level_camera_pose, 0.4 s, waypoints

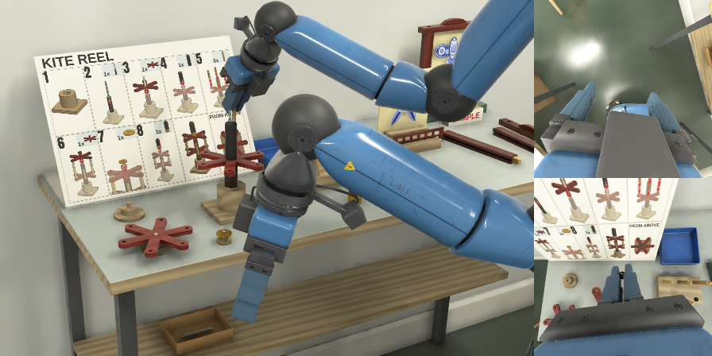R -60 489 1494, -36 81 46, 79 0 61, 10. L -10 521 863, -26 97 5, 17 0 99, 94. Base. Camera 675, 0 40 92, 100 -1 0
R485622624464581546579500561010 L497630466474597505517500599094 B500500500

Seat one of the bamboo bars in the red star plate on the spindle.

R474621609456581538566500575000
